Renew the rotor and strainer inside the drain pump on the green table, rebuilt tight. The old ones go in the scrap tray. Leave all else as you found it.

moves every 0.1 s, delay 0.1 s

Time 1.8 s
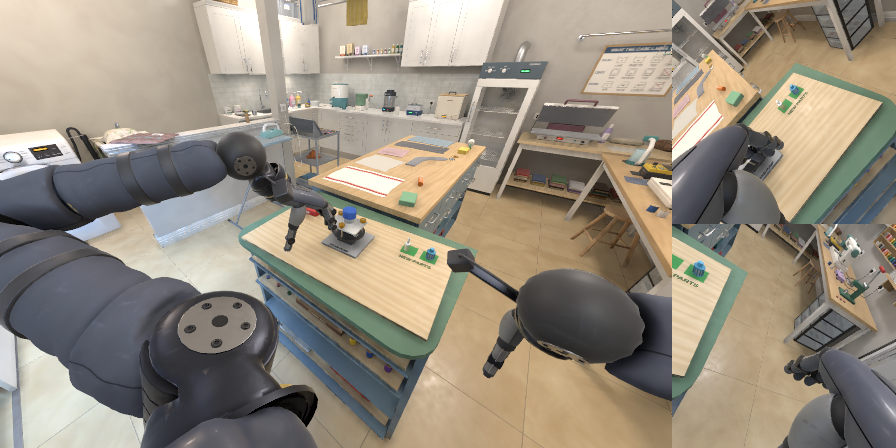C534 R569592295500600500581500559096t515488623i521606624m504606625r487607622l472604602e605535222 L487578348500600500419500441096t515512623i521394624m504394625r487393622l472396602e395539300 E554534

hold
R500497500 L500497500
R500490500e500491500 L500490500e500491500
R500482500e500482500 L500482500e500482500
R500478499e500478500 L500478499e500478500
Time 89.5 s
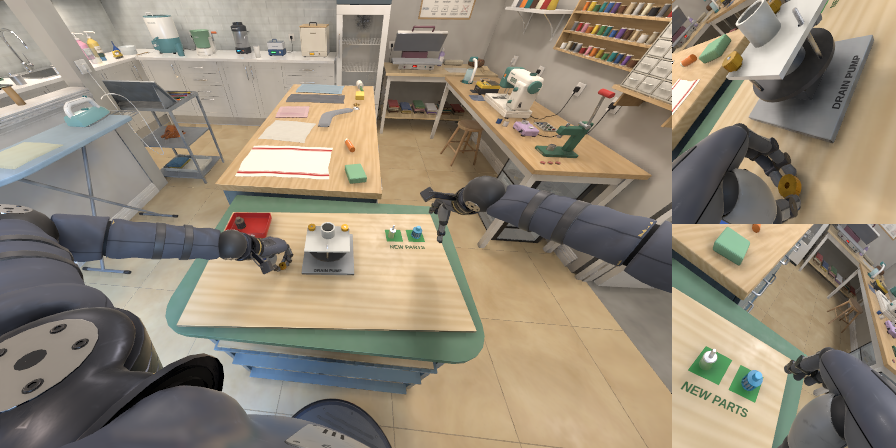C546 R575621364500600500514500599096t515488623i521606624m504606625r487607622l472604602e610554270 L456656351500600500438500421015t514468624i523437625m505439625r490457556l478459551e382562300 E522546

hold
hold
L500500500500501500500t501490497i499506498m500504498
L500500501500502500500t501500500i500499500m500501500
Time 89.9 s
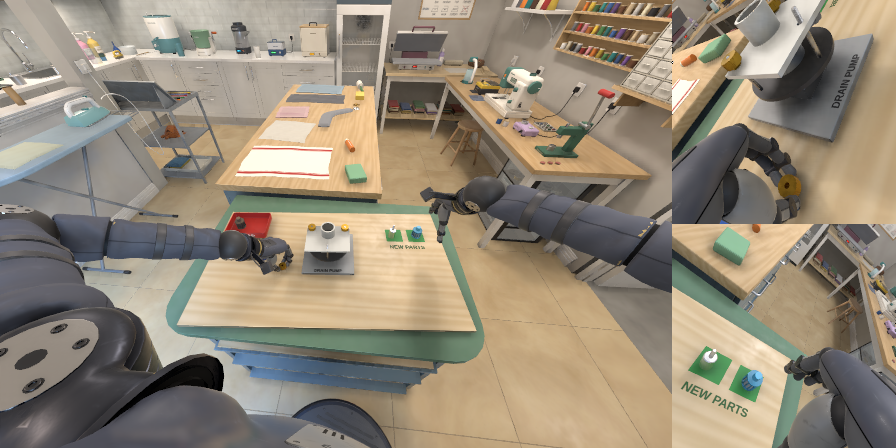C546 R575621364500600500514500599096t515488623i521606624m504606625r487607622l472604602e610554271 L456656351500600500438500421015t514468624i523437625m505439625r490457556l478459551e382562300 E522546

L500500501500502500500t500501500i500498500m500499500
L500498500500502500500t500502500i500497500m500497500
L500489499500502500500t500503500i500497500m500496500
L501478500t500507500i500494500m500492500r500501502l500501501
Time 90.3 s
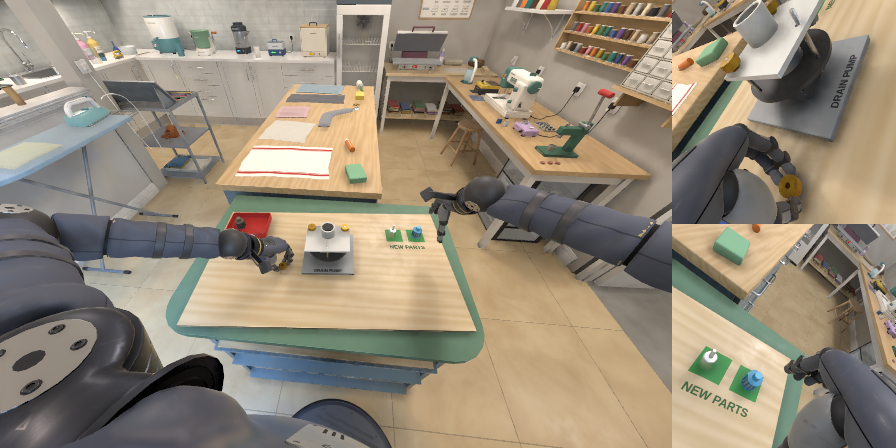C546 R575621364500600500514500599096t515488623i521606624m504606625r487607622l472604602e610554270 L456654351500600500435500424021t514471624i524434625m505436625r490457556l478459551e382561300 E522546

L504468503500502500500r500503503l501503503
L509462506500504500500i500497500m501495500r500502506l501502505
L516460512500507500500t501502500r500501504
L521461517500509500500r500500503e507491513
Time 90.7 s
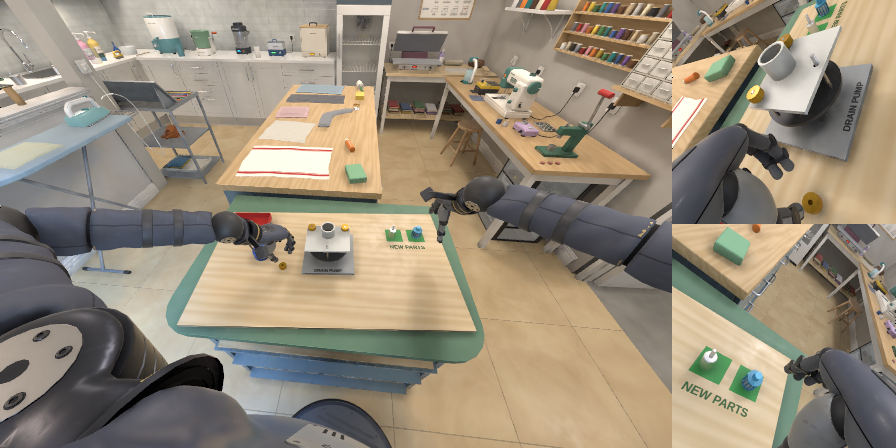C546 R575621364500600500514500599096t515488623i521606624m504606625r487607622l472604602e610554271 L459641353500600500432500427033t514477624i524429625m506429625r490460560l479461555e380559298 E522546

L526465520500511500500r500500502l500499503
L529468523500513500500l500500504
L531473524500514500500r500500502l500500503
L531478524500513500500r500500502
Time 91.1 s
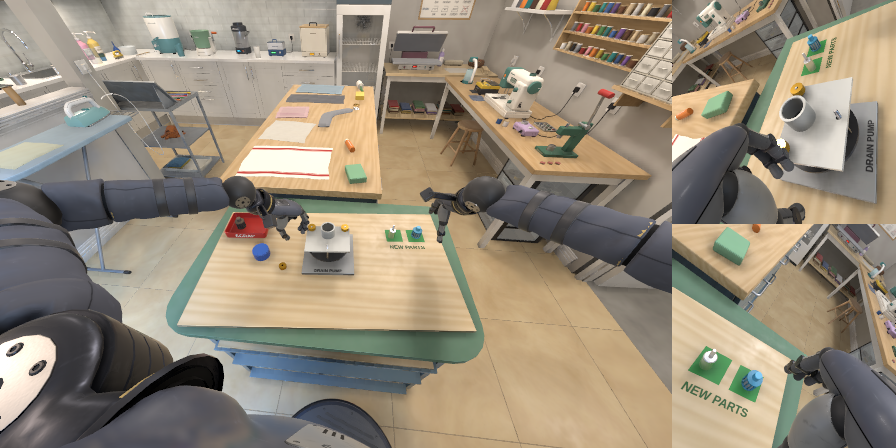C546 R575621364500600500514500599096t515488623i521606624m504606625r487607622l472604602e610554271 L472624364500600500418500442034t515477624i524429625m506429625r490460563l479461559e388555308 E522546

L526488519500511500500
L519497514500508500500r500500502
L509500508500504500500
L502500502
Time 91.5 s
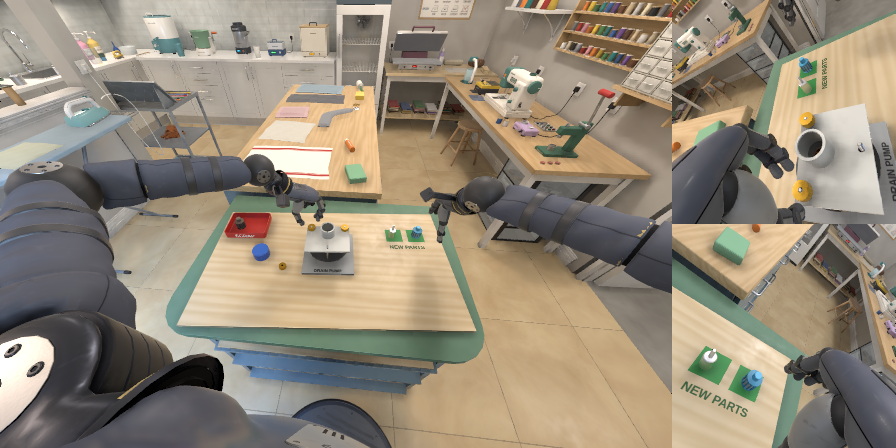C546 R575621364500600500514500599096t515488623i521606624m504606625r487607622l472604602e610554270 L481621370500600499412500453034t515477624i524429625m506429625r491460566l479461559e396554316 E522546

hold
hold
hold
hold
L500501500
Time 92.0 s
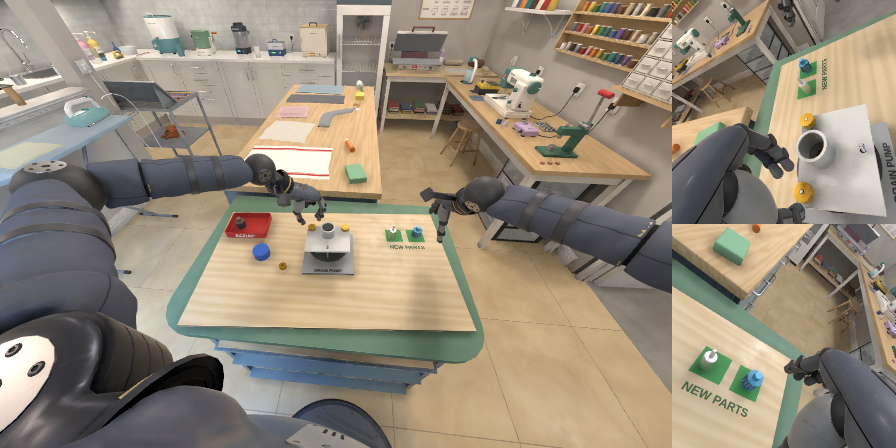C546 R575621364500600500514500599096t515488623i521606624m504606625r487607622l472604602e610554271 L481621370500600500412500453034t515477624i524429625m506429625r490460566l479461559e396554316 E522546

L500501500
hold
L500500500
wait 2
L500510500500501500500t500498500
